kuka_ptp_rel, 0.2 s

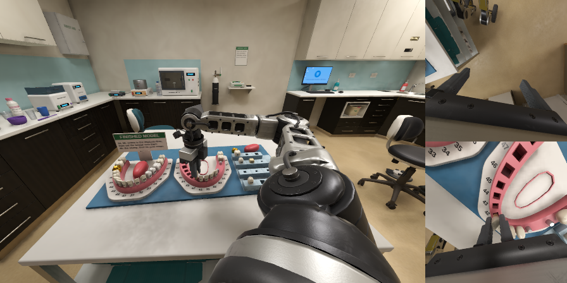R joints 58 83 -54 113 -93 95 22, 363 -400 936, 1 -2 -100, 12 -99 2, 15. L joints -14 139 39 86 138 -104 26, 377 298 1240, 0 0 -100, 0 100 0, 110. Torso joints 387. Base. Head -58 28. Camera 88 -77 1288, 47 -75 -47, -85 -53 0

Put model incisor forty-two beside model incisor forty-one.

R: PTP_REL {A1 -1.55, A2 -0.02, A3 -0.99, A4 -0.05, A5 -1.14, A6 -2.27, A7 0.01}
R: GRIP(0.4)
